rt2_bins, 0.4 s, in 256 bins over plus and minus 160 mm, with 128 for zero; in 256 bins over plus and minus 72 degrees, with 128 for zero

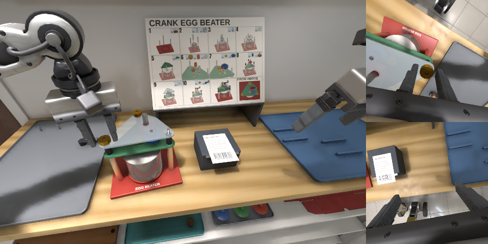R 376 -300 227, 34 6 -94, 18 -98 0, 110. L 392 175 177, 1 0 -100, -38 93 0, 36. Base. Camera 127 -2 420, 80 -2 -60, -2 -100 0

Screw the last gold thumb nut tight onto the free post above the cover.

0 128 128 128 128 128 128 0 133 133 151 128 129 136 155 128 128 128
